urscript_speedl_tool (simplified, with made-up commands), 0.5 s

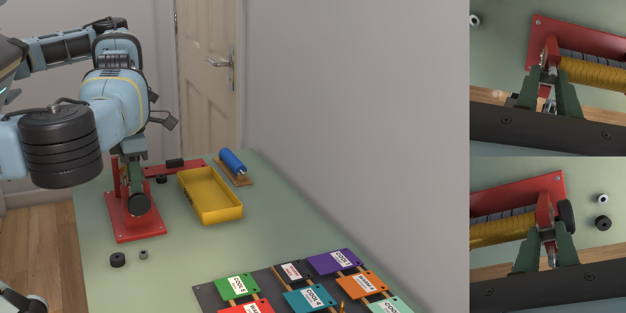R -212 461 889, 0 100 0, 36 0 -93, 20. L -267 460 1034, 0 100 0, 36 0 -93, 20. Base. Camera 1381, 0 41 91, 100 0 0

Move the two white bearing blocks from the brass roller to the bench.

right: speedl(in_tool([0.003, 0.003, -0.136, 0.00, 0.00, 0.00]), a=5)
right: rq_move(222)
left: speedl(in_tool([0.001, -0.003, -0.146, 0.00, 0.00, 0.00]), a=5)
left: rq_move(221)
set_base([0.000, 0.000, 0.000])
